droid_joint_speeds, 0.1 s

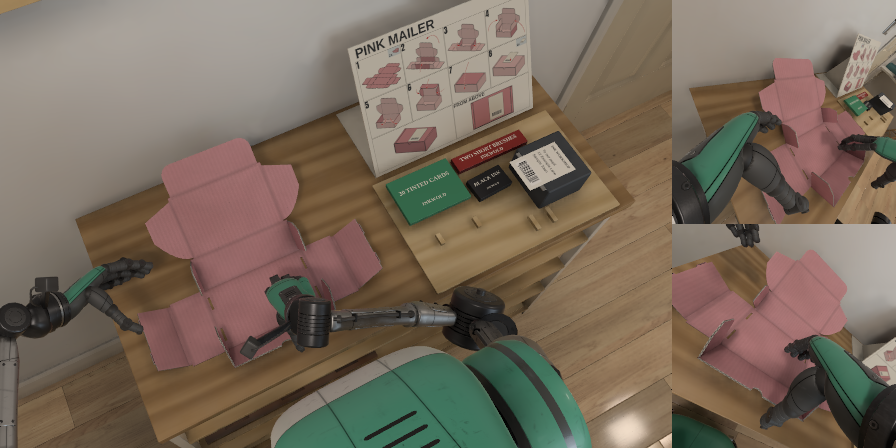R joints 44 20 -56 127 16 -112 63, 395 -3 884, -8 1 -100, 100 1 -8, 96, tips 16 -12 123, 21 106 124, 4 106 125, -12 107 122, -28 105 102. L joints 66 60 -58 82 124 -67 11, 527 209 946, -46 -71 -54, -89 37 27, 96, tips 15 19 119, 21 -113 120, 4 -114 121, -12 -114 117, -28 -111 97. Torso joints 227. Base. Camera 38 92 2004, 39 -21 -90, -46 -89 1

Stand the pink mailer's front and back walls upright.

[-0.26, 0.20, -0.21, -0.25, -0.25, 0.58, 0.11, 0.00, 0.000, 0.000, 0.000, 0.000, 0.000, 0.000, 0.000, 0.000, 0.000, 0.000, 0.000, 0.000, 0.000, 0.000, 0.000, -0.03, -0.12, -0.07, -0.20, 0.07, 0.08, 0.57, 0.00, 0.000, 0.000, 0.000, 0.000, 0.000, 0.000, 0.000, 0.000, 0.000, 0.000, 0.000, 0.000, 0.000, 0.000, 0.000, 0.002, 0.000, 0.000, 0.00]
